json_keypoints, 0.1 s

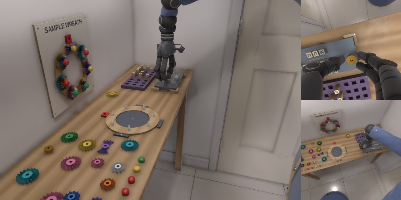R 758 -384 74, 0 0 -100, 0 100 0, 28, tips 0 -26 176, 15 25 178, -15 25 178. Base. Camera 218 540 478, 51 -74 -45, -83 -56 0
{"arm": {"points": [758.3, -384.3, 194.2, 758.0, -408.3, 74.2, 757.9, -360.1, 74.2], "thumb": [0.0, -26.0, 176.4], "index": [15.2, 24.7, 178.4], "middle": [-15.2, 24.8, 178.2]}, "base": [0.0, 0.0, 0.000]}

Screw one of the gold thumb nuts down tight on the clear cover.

{"arm": {"points": [759.9, -384.0, 194.3, 769.4, -406.2, 74.2, 749.3, -361.8, 74.3], "thumb": [0.0, -25.5, 176.3], "index": [15.2, 24.5, 178.4], "middle": [-15.2, 25.1, 178.1]}}
